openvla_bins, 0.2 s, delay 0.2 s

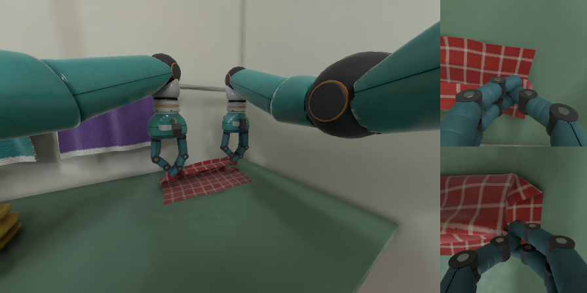R 46 36 493, -3 95 30, 91 -10 41, 0, tips 0 0 142, 12 2 147, -12 -4 142. L -127 61 395, -1 96 28, -88 13 -47, 0, tips 0 2 144, 12 1 146, -12 -2 147. Base. Head -14 14. Camera 1088, 0 -97 -24

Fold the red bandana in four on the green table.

128 128 128 128 128 128 0 128 128 128 128 128 128 128 128 128 128 128 128 129 128 128 0 128 128 128 128 128 128 128 128 128 128 128 128 128 128
